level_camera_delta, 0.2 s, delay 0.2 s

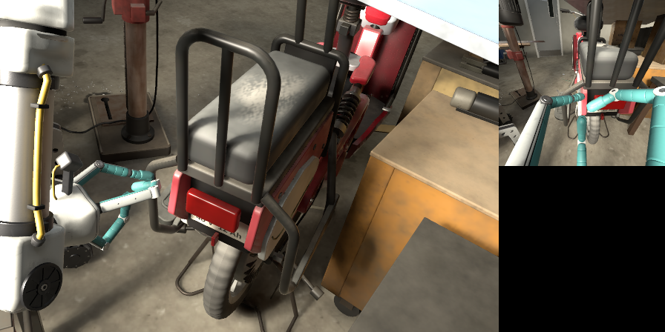R -94 498 554, 48 27 83, 70 45 -55, 8, tips 0 0 200, 13 8 146, -14 8 146. Base. Camera 1112, 9 63 77, 99 -14 0

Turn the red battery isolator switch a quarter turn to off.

R557547461502482523500t500500500i500500500m500500500 B500500500
